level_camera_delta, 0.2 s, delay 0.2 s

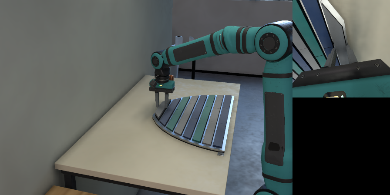R 72 609 1430, 0 100 0, -95 0 30, 32. Camera 1449, 0 37 93, 100 1 0

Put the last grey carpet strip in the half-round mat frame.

R499509500500500500490
